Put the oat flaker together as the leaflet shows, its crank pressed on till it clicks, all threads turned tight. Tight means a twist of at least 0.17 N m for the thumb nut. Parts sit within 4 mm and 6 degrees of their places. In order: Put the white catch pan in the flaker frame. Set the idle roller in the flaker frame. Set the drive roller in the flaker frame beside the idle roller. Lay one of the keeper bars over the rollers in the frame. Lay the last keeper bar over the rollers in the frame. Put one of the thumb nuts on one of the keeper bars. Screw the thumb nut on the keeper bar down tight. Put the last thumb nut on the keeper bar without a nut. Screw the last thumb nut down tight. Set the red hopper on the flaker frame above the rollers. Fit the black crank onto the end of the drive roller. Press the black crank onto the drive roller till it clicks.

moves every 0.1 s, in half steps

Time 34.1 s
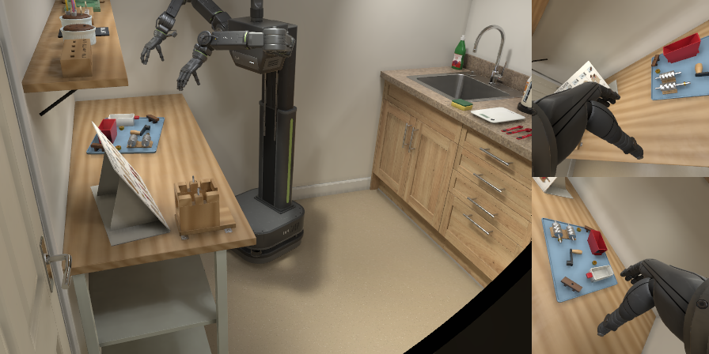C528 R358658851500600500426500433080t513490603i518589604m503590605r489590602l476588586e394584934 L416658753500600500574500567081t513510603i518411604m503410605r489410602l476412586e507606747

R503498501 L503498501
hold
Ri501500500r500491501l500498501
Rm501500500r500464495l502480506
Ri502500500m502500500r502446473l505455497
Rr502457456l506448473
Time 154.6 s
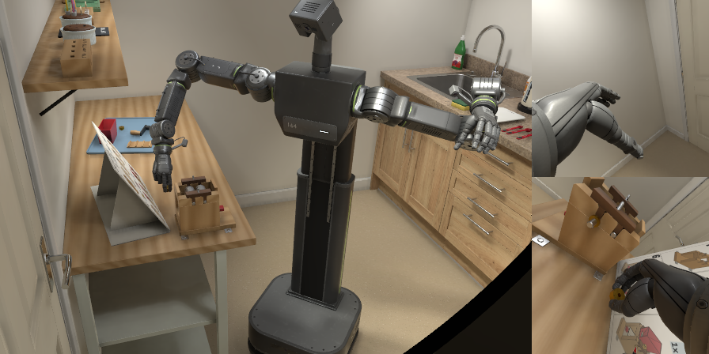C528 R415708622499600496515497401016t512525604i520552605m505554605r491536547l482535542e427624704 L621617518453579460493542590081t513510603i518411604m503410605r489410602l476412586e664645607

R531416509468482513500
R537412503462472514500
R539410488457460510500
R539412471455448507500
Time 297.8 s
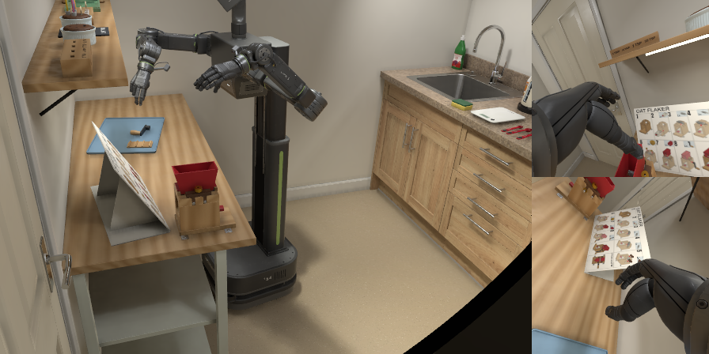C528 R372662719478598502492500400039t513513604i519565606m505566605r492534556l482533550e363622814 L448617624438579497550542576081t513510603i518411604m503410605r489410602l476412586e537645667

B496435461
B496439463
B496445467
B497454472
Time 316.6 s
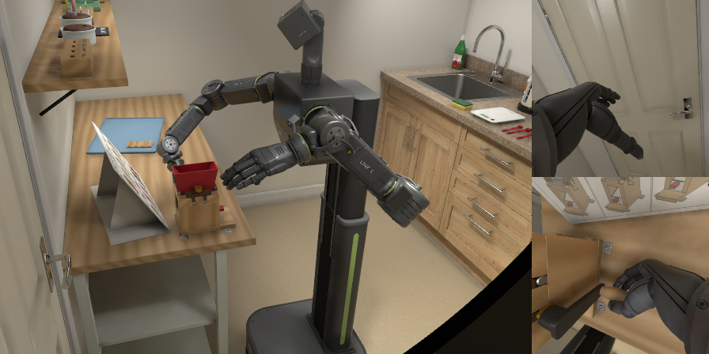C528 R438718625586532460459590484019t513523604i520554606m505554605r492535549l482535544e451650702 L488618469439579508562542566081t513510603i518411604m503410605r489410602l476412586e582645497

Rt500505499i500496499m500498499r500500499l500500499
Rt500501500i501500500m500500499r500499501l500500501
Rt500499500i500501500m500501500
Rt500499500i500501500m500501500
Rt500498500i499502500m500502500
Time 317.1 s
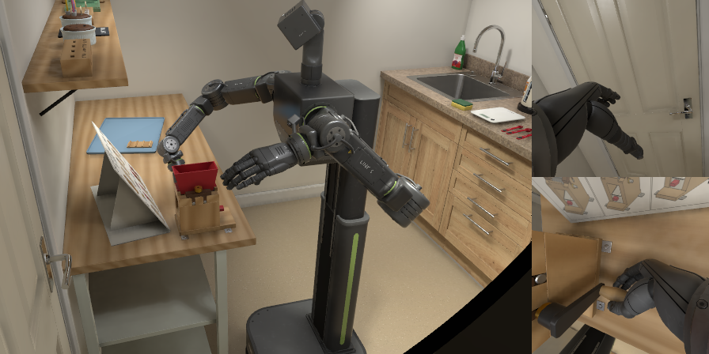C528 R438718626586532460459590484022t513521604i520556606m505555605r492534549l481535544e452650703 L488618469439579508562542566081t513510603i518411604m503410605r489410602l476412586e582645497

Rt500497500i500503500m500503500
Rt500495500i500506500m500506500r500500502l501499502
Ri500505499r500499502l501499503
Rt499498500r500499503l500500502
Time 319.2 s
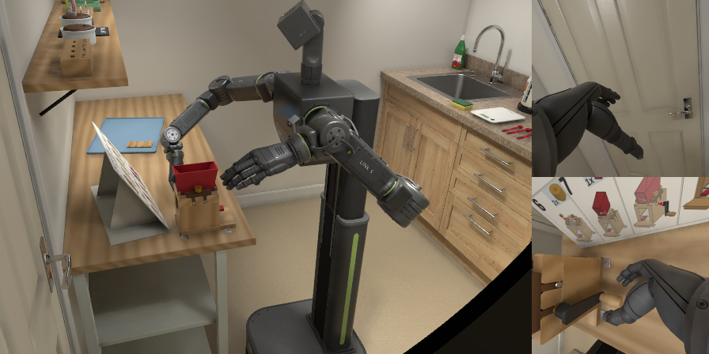C528 R431711629573531439445580475055t512505604i520573605m505573605r492534555l482533550e457649711 L488618469439579508562542566081t513510603i518411604m503410605r489410602l476412586e582645497

R503474505440558537500
R506474499444560539500
R509474492453556538500
R512476485464550534500
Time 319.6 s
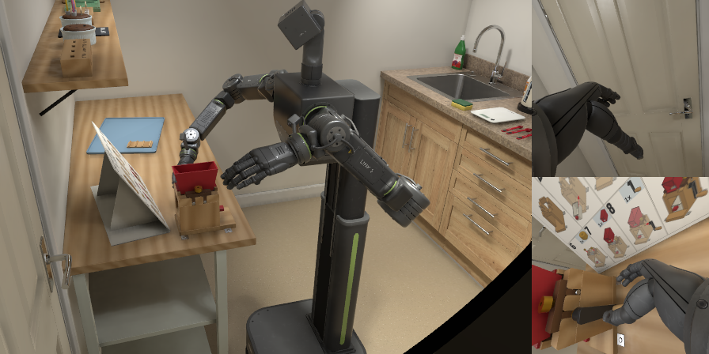C528 R431707627545521413422557474055t512505604i520573605m505573605r492534555l482533550e470650722 L488617470439579508562542566081t513510603i518411604m503410605r489410602l476412586e582645497

R512482478477538524500
R513490475488524515500
R509494480
hold
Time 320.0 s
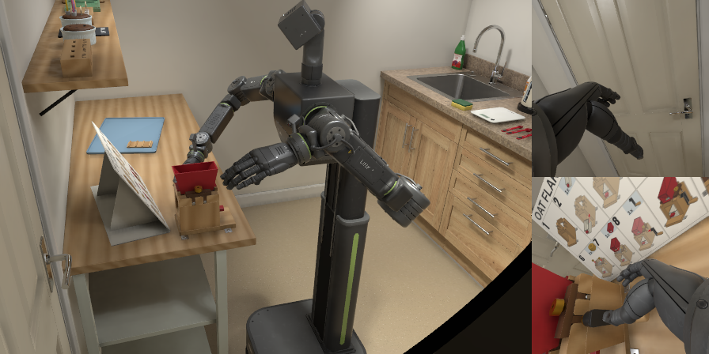C528 R432705623531518407415549481055t512505604i520573605m505573605r492534555l482533550e475653725 L488618469439579508562542566081t513510603i518411604m503410605r489410602l476412586e582645497

hold
hold
hold
R506498491
R508498483
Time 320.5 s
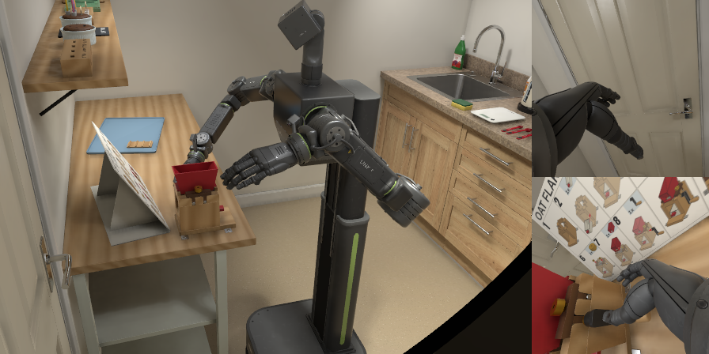C528 R432705622531518406415549481055t512505604i520573605m505573605r492534555l482533550e475653724 L488618469439579508562542566081t513510603i518411604m503410605r489410602l476412586e582645497

R509498476
R509498476499500498500
R510498475
R510498475
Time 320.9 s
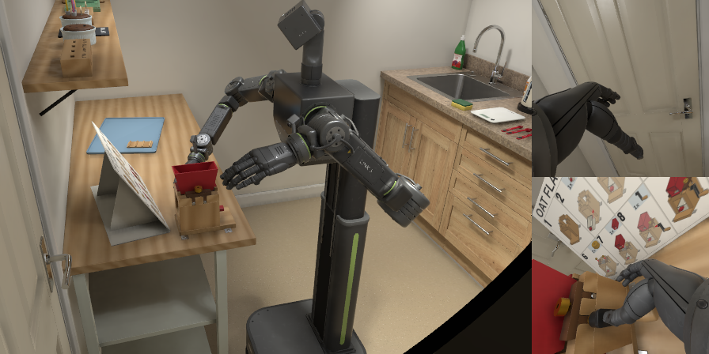C528 R433705619531517406415549481055t511505604i520573605m505573605r492534555l482533550e472653723 L488617470439579508562542566081t513510603i518411604m503410605r489410602l476412586e582645497

R514498473
R516500469
R516502469501500502500t503500501
hold
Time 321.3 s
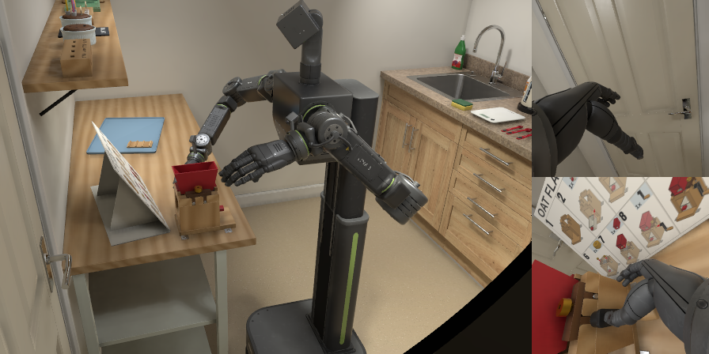C528 R433704619532516407415549480055t510505604i520573605m505573605r492534555l482533550e471653722 L487617471439579507563542565081t513510603i518411604m503410605r489410602l476412586e582645497

Rt504500501
hold
Rt505500501
hold
R518502472
Rt506500501
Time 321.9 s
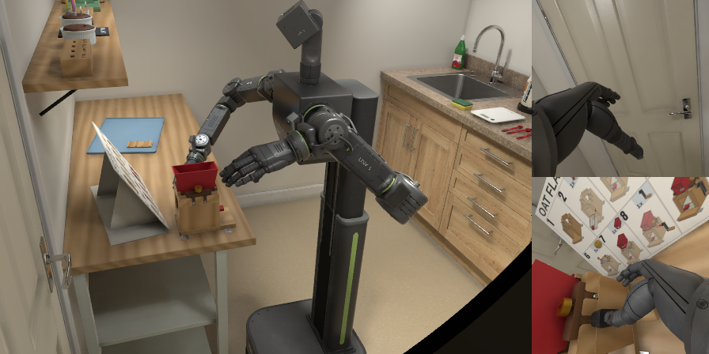C528 R433704618533516407416549478055t510506604i520573605m505573605r492534555l482533550e471654722 L487617471439579507563542566081t513510603i518411604m503410605r489410602l476412586e582645497

Rt507500502
hold
R516504476t508500502
R513504487
R507504503t509499501
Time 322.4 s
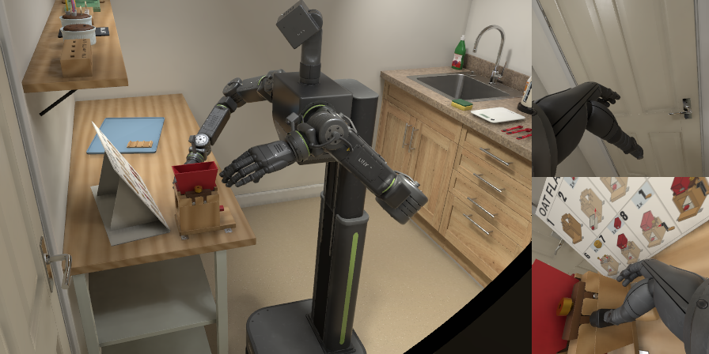C528 R433704619533516407416549478054t511506605i520573605m505573605r492534555l482533550e471654722 L487617471439579507562542566081t513510603i518411604m503410605r489410602l476412586e582645497

R500502523
R494490544t509490499i500507500m500507500
R489472563t507482497i500513500m500513500
R488448580t498484497i500512500m500515500e545456543
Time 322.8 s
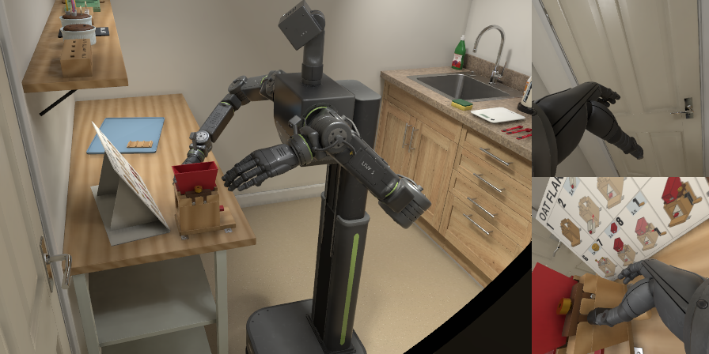C528 R432702624531517407415549480075t520495604i520583605m505582606r492534555l482533550e476653725 L488618469439579508562542566081t513510603i518411604m503410605r489410602l476412586e582645497

R489424589t494491499i500508500
R493410591t494497500i500504499
R496406585t496500500
R498416569
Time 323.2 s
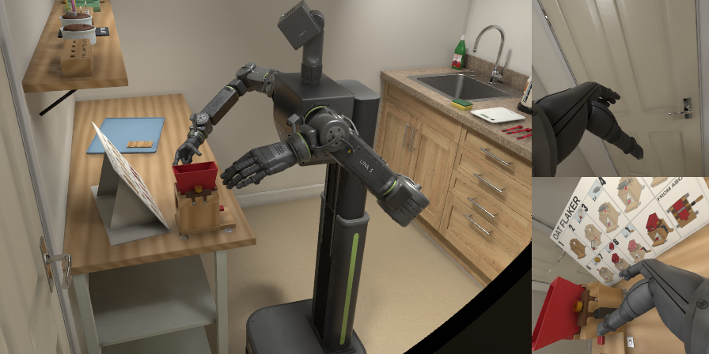C528 R430689639531517406415549481080t513489603i520586605m505589605r492534555l482533550e483641732 L488617470439579508562542566081t513510603i518411604m503410605r489410602l476412586e582645497

R498436550
R499458533
R500478519
hold
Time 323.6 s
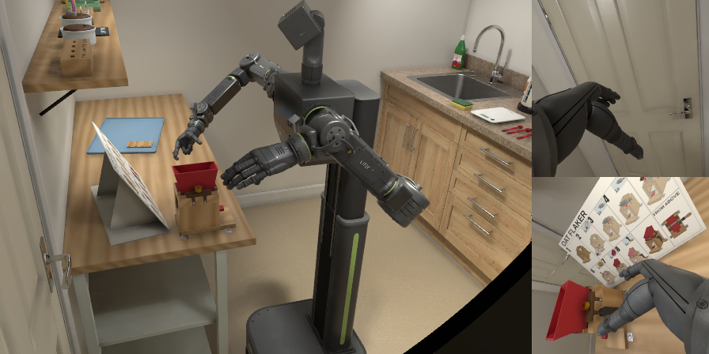C528 R430682644531517406415549481080t513489603i520586605m505589605r492534555l482533550e486631735 L488618469439579508562542566081t513510603i518411604m503410605r489410602l476412586e582645497

hold
hold
hold
hold
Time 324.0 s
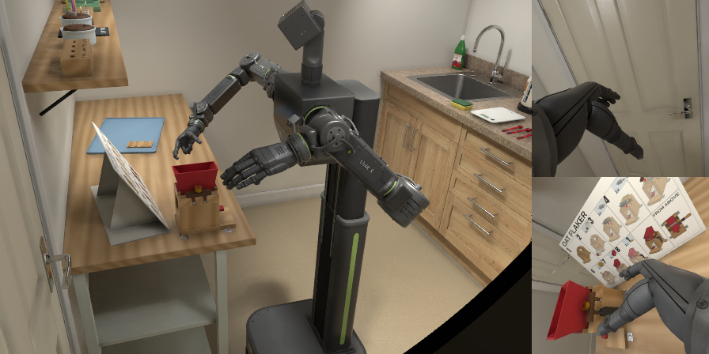C528 R430682644531517406415549481080t513489603i520586605m505589605r492534555l482533550e486631735 L488618469439579508562542566081t513510603i518411604m503410605r489410602l476412586e582645497

hold
hold
hold
hold
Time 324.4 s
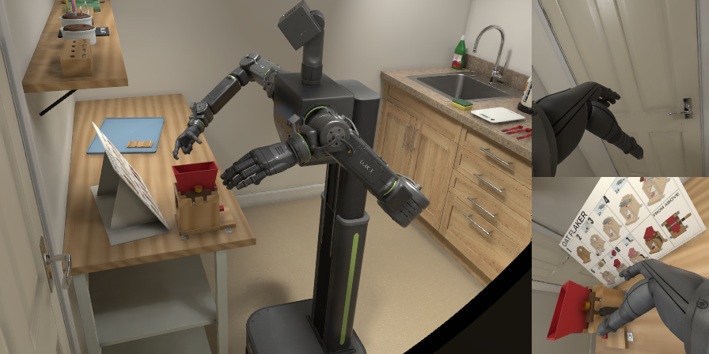C528 R430682644531517406415549481080t513489603i520586605m505589605r492534555l482533550e486631735 L488618469439579508562542566081t513510603i518411604m503410605r489410602l476412586e582645497

done
